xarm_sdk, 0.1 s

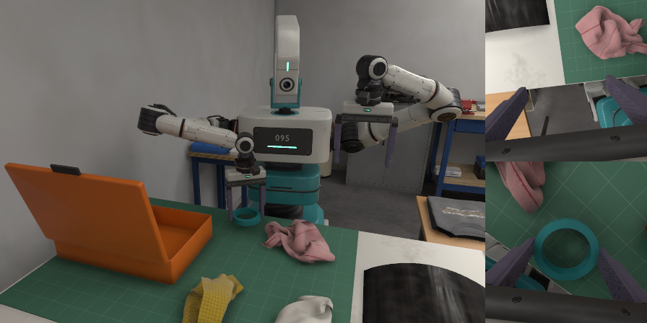R 253 -109 37, 0 1 -100, 41 -91 -1, 99. L 323 242 280, -1 0 -100, -13 -99 0, 126. Base. Camera 1317 96 629, -92 -19 -34, -19 98 -1
right.set_servo_cartesian([253.1, -108.8, 37.4, -179.7, -0.2, 24.1])
right.set_gripper_position(655)
left.set_servo_cartesian([323.3, 242.0, 280.4, -179.9, 0.4, -7.4])
left.set_gripper_position(839)
base.move(0.0, 0.0, 0.0)

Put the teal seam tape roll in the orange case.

right.set_servo_cartesian([254.8, -113.6, 71.3, -179.7, -0.1, 24.1])
right.set_gripper_position(589)
left.set_servo_cartesian([323.1, 242.0, 280.4, -179.9, 0.3, -7.4])
base.move(-0.1, -0.1, 0.0)
